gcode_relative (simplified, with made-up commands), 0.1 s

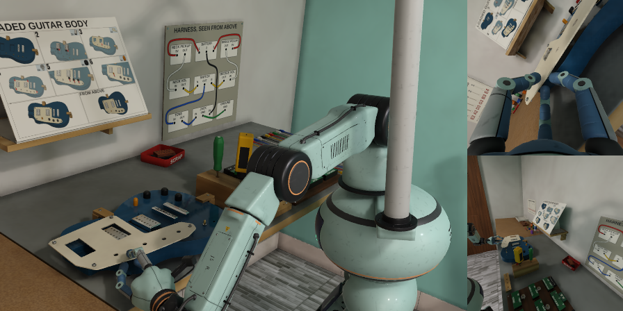R 446 386 8, 73 -68 3, -3 -8 -100, 17, tips 0 -17 146, 14 8 146, -14 8 146. Base. Camera 53 1299 626, 19 -92 -34, -97 -23 7

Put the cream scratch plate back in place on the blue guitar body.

G91 G1 X0.0 Y0.0 Z0.0 A0.0 B0.0 C0.0 S17.3
